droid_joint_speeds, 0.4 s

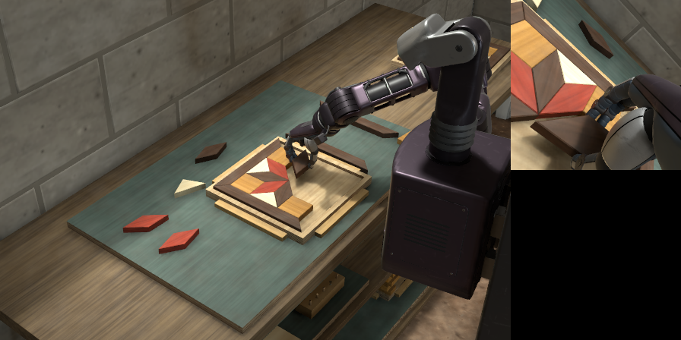R joints 76 81 -98 118 41 -51 67, 452 -339 892, 0 0 -100, 99 -17 0, 35, tips 12 15 105, 20 62 105, 5 63 105, -8 35 47, -18 35 43. Torso joints 671. Base. Camera -150 959 1924, 39 -70 -60, -88 -48 -1

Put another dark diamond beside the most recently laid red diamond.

[-0.10, -0.07, -0.06, -0.07, -0.17, 0.06, 0.18, 0.75, 0.000, 0.000, 0.000, 0.000, 0.000, 0.000, 0.000, 0.000, 0.000, -0.002, 0.002, 0.000, 0.000, 0.000, 0.000, 0.002, 0.000, 0.000, 0.000]
